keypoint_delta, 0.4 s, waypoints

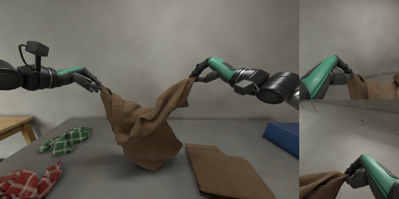R 180 38 418, -46 43 78, -21 -90 37, 0, tips 15 36 124, 22 50 126, 5 49 126, -12 47 122, -28 88 110. L -202 79 397, 61 65 46, 11 51 -85, 0, tips 13 -45 124, 23 -49 125, 8 -51 126, -12 -47 122, -28 -49 109. Base. Head 0 8. Camera 489, 0 31 95, 100 0 0

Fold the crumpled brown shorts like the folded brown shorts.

R498545500496507493495508494t505538480i496477489m500488493r500501500l500501500 L515429494498485524498481521t507463478i495523488m497512494r500500500l500500500 E500500
